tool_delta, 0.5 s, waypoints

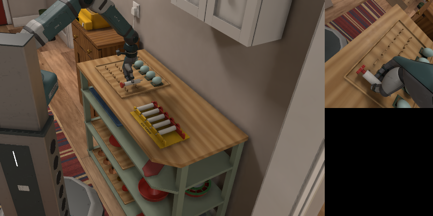R -113 919 1500, 30 80 -52, -39 60 70, 16, tips 15 30 124, 21 61 125, 4 62 125. Base. Camera 976, 3 59 81, 100 -6 0

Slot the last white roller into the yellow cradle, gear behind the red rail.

R501396525500547562485t501517494i499487496m500493498
